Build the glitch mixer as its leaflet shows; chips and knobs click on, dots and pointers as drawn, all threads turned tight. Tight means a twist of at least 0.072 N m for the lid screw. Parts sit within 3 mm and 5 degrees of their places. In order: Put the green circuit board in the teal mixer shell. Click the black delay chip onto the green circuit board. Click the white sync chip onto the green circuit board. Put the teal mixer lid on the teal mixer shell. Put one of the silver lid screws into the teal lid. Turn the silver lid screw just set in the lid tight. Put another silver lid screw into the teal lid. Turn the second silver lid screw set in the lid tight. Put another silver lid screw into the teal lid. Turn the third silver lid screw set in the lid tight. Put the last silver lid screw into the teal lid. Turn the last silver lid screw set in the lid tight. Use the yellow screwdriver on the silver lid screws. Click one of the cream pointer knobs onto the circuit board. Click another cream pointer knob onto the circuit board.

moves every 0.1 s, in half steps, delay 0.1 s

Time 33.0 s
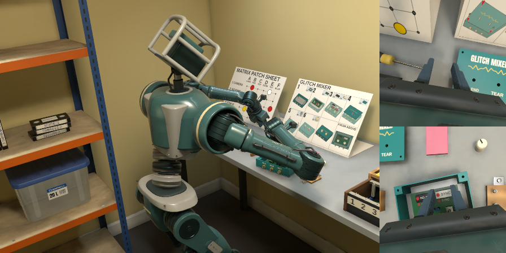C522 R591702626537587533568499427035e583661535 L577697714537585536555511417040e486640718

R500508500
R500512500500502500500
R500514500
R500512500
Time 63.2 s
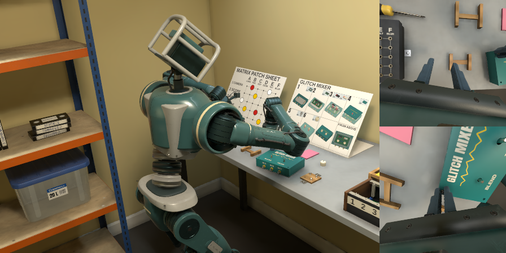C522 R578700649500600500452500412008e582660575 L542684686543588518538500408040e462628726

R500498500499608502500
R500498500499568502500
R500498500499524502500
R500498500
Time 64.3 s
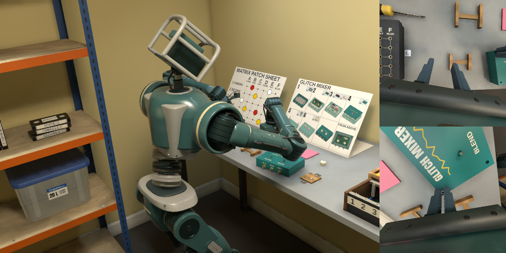C522 R578700649500600500405500468008e579664576 L542684686543588518538500408040e462628726

hold
R500498500501450498510
R499498502502400496507
R500498500502384496500
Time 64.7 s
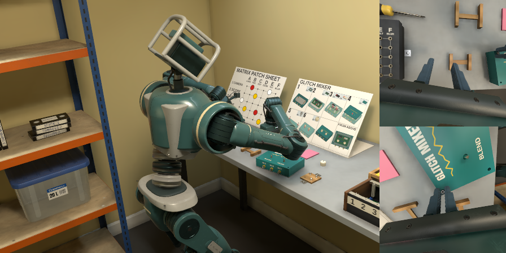C522 R577700649500600501417500445014e580663576 L542684686543588518538500408040e462628726

R501500498501384498500
R500500500501384498500
R498500499501382498500e506486501
R498500499501384498500
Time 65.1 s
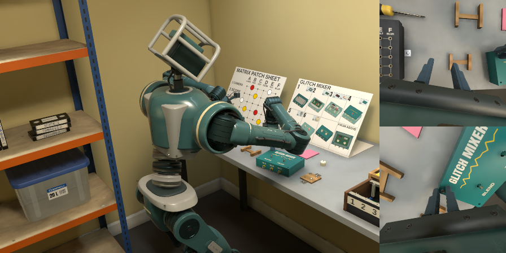C522 R578700649500600500491500400015e583657576 L542684686543588518538500408040e462628726

R500500500504384497500
R500500500504384497500
R500500500501382498500
R500500500501384498500
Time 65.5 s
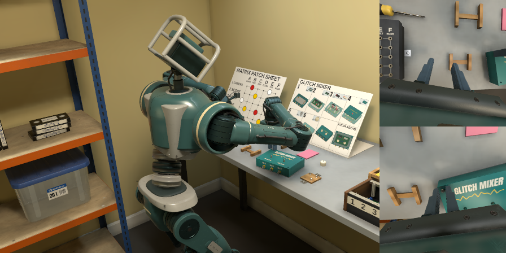C522 R577700649500600500572500430015e584654575 L542684686543588518538500408040e462628726

R500500500503384499500
R500500500503382499500
R500500500502382496500
R500500500502384496500
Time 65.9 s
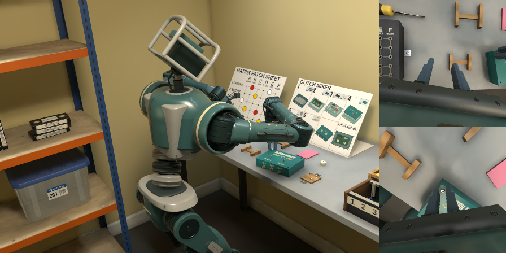C522 R578700649500600500599500512015e585650575 L542684686543588518538500408040e462628725

R500500500501384498500
R500500500503382499500
R500500500503384499500
R500500500501384498500
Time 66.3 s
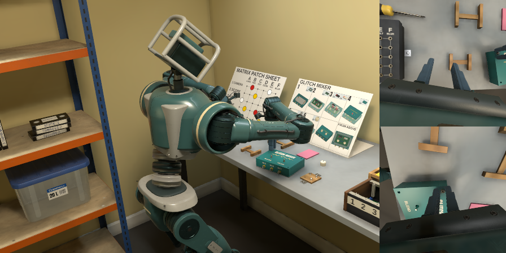C522 R578700649500600500552500585015e586647575 L542684686543588518538500408040e462628725

R500498500501384498500
R498500499501384498500
R500500500501382498500
R500500500503384499500
